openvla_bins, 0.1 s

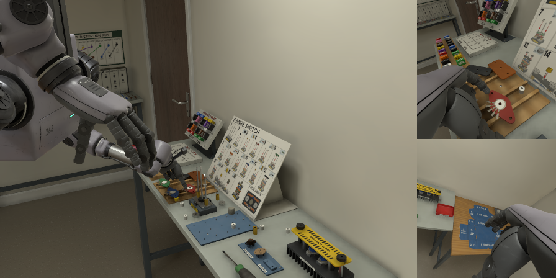R -153 30 646, 4 94 34, 99 0 -12, 96, tips 15 -12 123, 26 105 124, 5 106 125, -16 106 122, -40 102 103. L -102 171 1598, 44 83 35, 24 27 -93, 49, tips 15 -3 125, 24 -90 126, 5 -43 74, -11 -40 66, -27 -38 59. Base. Camera 752, -4 -94 -33

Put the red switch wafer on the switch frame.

128 128 128 128 128 128 255 128 128 128 128 128 128 128 128 128 128 128 128 128 128 128 127 128 135 128 130 131 144 128 128 128 128 128 128 128 128 128 128 128 128 128 128 128 128 128 128
